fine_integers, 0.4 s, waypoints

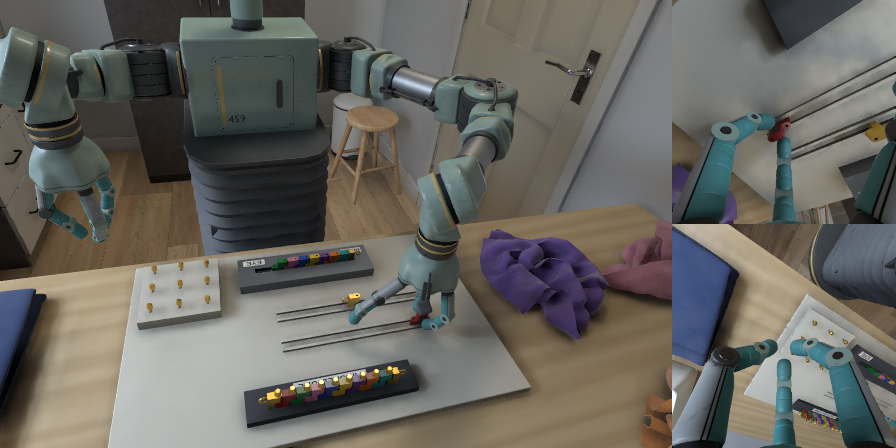R 417 -285 165, 0 0 -100, 1 100 0, 18, tips 0 -17 146, 14 9 146, -14 9 146. L 585 201 37, 0 0 -100, -2 -100 0, 86, tips 0 111 126, 18 -10 146, -18 -10 147. Base. Camera 987 -84 584, -75 24 -62, 26 96 6
41720,-28540,16492,-127,-31400,0,1787,0,-1727,14634,1440,859,14620,-1441,858,14620,58492,20053,3688,-31396,237,-37,8591,0,11135,12614,1816,-1022,14646,-1794,-1027,14702,0,0,0

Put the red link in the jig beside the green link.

41741,-28544,16481,-128,-31398,13,1816,0,-1752,14602,1466,887,14635,-1467,886,14634,58510,20063,3691,-31396,233,-39,7122,0,11264,12539,834,-488,14599,-696,-423,14544,5,3,2
